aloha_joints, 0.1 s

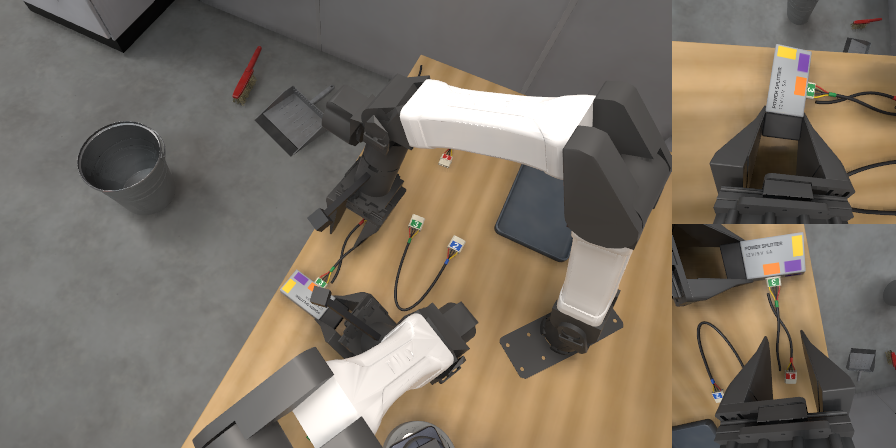R joints 29 21 96 60 73 86, 335 -43 67, -11 27 -95, 84 54 6, 42. L joints 80 29 108 56 126 -69, 245 26 17, 54 28 -79, 46 -89 0, 45. Camera 89 84 729, 37 -17 -91, -42 -91 0
[1.390, 0.508, 1.884, 0.971, 2.195, -1.208, 0.60, 0.504, 0.368, 1.683, 1.054, 1.272, 1.504, 0.56]

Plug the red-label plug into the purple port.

[1.390, 0.508, 1.884, 0.971, 2.195, -1.208, 0.46, 0.356, 0.377, 1.649, 1.122, 1.280, 1.324, 0.56]
